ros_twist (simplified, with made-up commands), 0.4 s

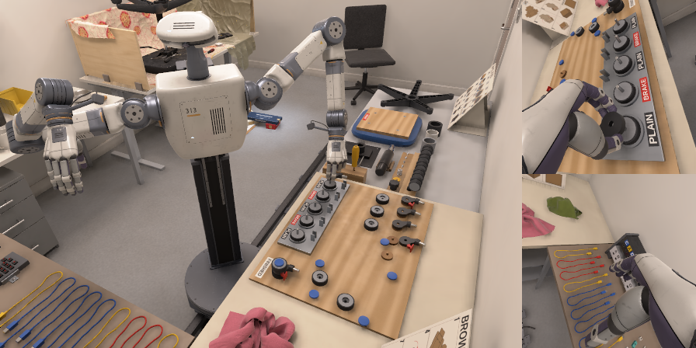R 379 -365 416, 0 0 -100, 100 0 0, 96, tips 15 -12 123, 21 106 124, 4 106 125, -13 107 122, -28 104 102. L 156 452 85, 0 0 -100, -93 37 0, 32, tips 15 -23 124, 24 -70 125, 6 -70 125, -10 -43 56, -22 -42 51. Base. Camera 1268 -71 959, -80 17 -58, 25 97 -5

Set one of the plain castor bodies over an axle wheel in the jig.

right_twist: {linear: {x: 0.000, y: 0.000, z: 0.000}, angular: {x: 0.00, y: 0.00, z: 0.00}}
right_gripper: {position: 0.096}
right_thumb: {thumb_x: 0.000, thumb_y: 0.000, thumb_z: 0.000}
right_index: {index_x: 0.000, index_y: 0.000, index_z: 0.000}
right_middle: {middle_x: 0.000, middle_y: 0.000, middle_z: 0.000}
right_ring: {ring_x: 0.000, ring_y: 0.000, ring_z: 0.000}
right_little: {little_x: 0.000, little_y: 0.000, little_z: 0.000}
left_twist: {linear: {x: -0.006, y: -0.002, z: -0.046}, angular: {x: -0.04, y: -0.02, z: -0.08}}
left_gripper: {position: 0.017}
left_thumb: {thumb_x: 0.000, thumb_y: 0.000, thumb_z: 0.000}
left_index: {index_x: 0.000, index_y: 0.000, index_z: 0.000}
left_middle: {middle_x: 0.000, middle_y: 0.000, middle_z: 0.000}
left_ring: {ring_x: 0.000, ring_y: 0.000, ring_z: 0.000}
left_little: {little_x: 0.000, little_y: 0.000, little_z: 0.000}
cmd_vel: {linear: {x: 0.000, y: 0.000}, angular: {z: 0.000}}
